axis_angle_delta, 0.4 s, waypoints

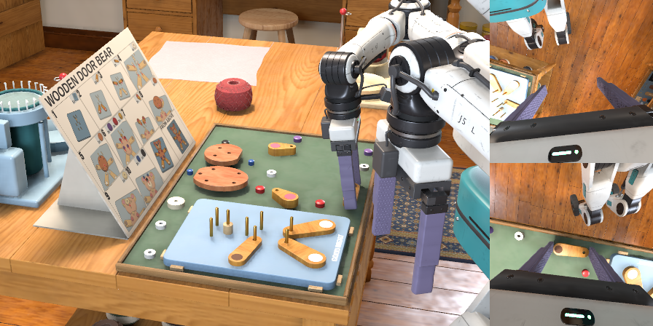R 232 -331 824, -15 7 -99, 40 92 0, 90. L 357 178 1020, 0 0 -100, 0 100 0, 128. Camera 750 1000 1601, -19 -87 -45, -98 21 1

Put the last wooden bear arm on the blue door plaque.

right position: 1.0 -0.2 5.0; rotation: -0.24 0.94 -0.24 0.2; gripper: 7.7
left position: 0.0 0.0 0.0; rotation: -0.01 0.00 1.00 0.3
